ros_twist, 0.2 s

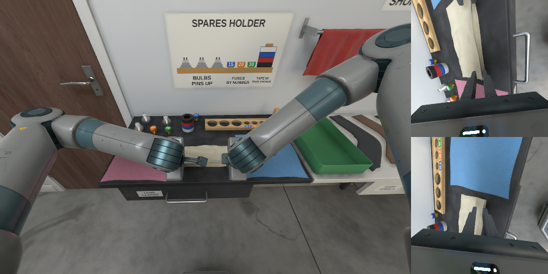R 538 -94 831, 58 1 -81, -81 -1 -58, 18. L 535 92 832, 57 0 -82, -82 0 -57, 18. Base. Head 0 42. Camera 139 0 1325, 74 0 -67, 0 -100 0

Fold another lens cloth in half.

right_twist: {linear: {x: -0.036, y: -0.005, z: 0.022}, angular: {x: 0.00, y: 0.00, z: 0.00}}
right_gripper: {position: 0.018}
left_twist: {linear: {x: -0.037, y: 0.001, z: 0.021}, angular: {x: 0.00, y: 0.00, z: 0.00}}
left_gripper: {position: 0.018}
cmd_vel: {linear: {x: 0.000, y: 0.000}, angular: {z: 0.00}}
head: {pan: 0.00, tilt: 0.00}
